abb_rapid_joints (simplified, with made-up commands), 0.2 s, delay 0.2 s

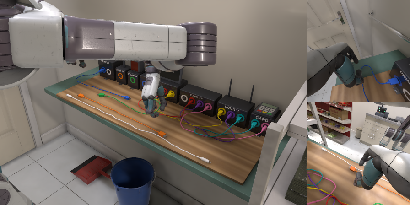R joints 91 35 -108 92 -81 102 57, 555 -225 92, 7 -31 -95, -99 -14 -3, 14, tips 24 34 133, 26 83 135, 9 54 93. L joints 103 53 -125 108 -127 90 -13, 629 413 111, 27 5 -96, 12 -99 -2, 15, tips 24 -33 133, 26 -83 135, 9 -54 93. Torso joints 558. Base. Camera -223 -839 730, 66 55 -51, 64 -77 0
T_ROB_R: MoveAbsJ [90.7,34.6,-108.4,92.1,-80.7,102.0,56.9], v10, fine, tool0;
T_ROB_R: g_MoveTo 14.2;
T_ROB_R: Set_thumb [24.1,33.9,133.0];
T_ROB_R: Set_index [25.9,82.7,134.8];
T_ROB_R: Set_middle [8.7,54.4,92.8];
T_ROB_L: MoveAbsJ [103.1,53.3,-125.0,107.9,-126.8,89.7,-13.2], v10, fine, tool0;
T_ROB_L: g_MoveTo 14.9;
T_ROB_L: Set_thumb [24.3,-33.4,132.9];
T_ROB_L: Set_index [25.6,-83.1,135.5];
T_ROB_L: Set_middle [8.6,-54.4,92.7];
Set_torso [557.6];
Set_base [0.0,0.0,0.0];

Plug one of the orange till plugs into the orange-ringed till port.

T_ROB_R: MoveAbsJ [87.1,34.2,-106.6,88.5,-74.5,99.3,67.8], v100, fine, tool0;
T_ROB_R: Set_thumb [24.1,33.5,133.0];
T_ROB_R: Set_index [26.0,83.4,135.0];
T_ROB_R: Set_middle [8.8,54.7,92.2];
T_ROB_L: g_MoveTo 15.2;
T_ROB_L: Set_thumb [24.3,-33.1,132.9];
T_ROB_L: Set_index [25.5,-82.4,135.5];
T_ROB_L: Set_middle [8.6,-54.4,92.8];
Set_base [-0.1,0.0,0.0];
